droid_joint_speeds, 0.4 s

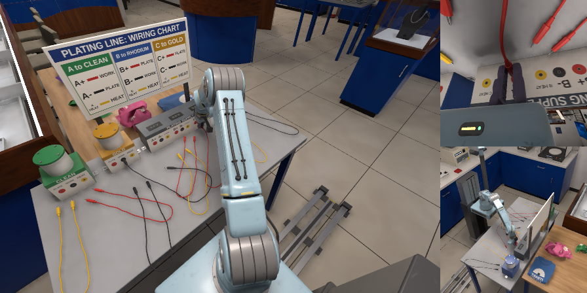R joints 33 55 8 79 -8 37 -39, 650 -292 60, 27 0 -96, 1 100 0, 11. Torso joints 546. Base. Camera 1 132 714, 52 -45 -73, -65 -76 0

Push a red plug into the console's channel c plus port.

[-0.01, 0.01, 0.00, -0.03, 0.00, 0.01, 0.00, 1.00, 0.000, 0.000, 0.000, 0.000]
